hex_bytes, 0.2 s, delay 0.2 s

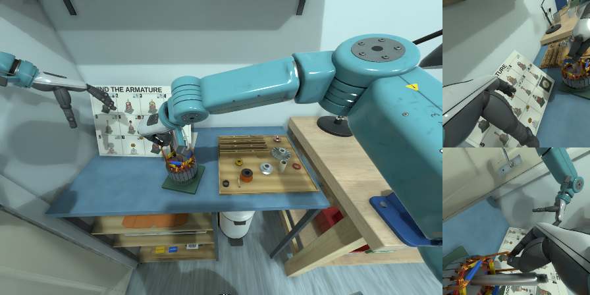R -182 292 345, -9 91 41, -98 -14 10, 0, tips 15 38 124, 16 53 126, 7 45 63. L -402 235 415, 15 99 -2, -57 7 -82, 96, tips 15 12 123, 21 -106 124, 4 -106 125. Base. Head -12 42. Camera 1302, 0 67 74, 100 0 0

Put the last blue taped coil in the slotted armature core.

8077FD809800800800FF2800800800800800800800800800800800800800800800000800800800800800800800800800800800800800800
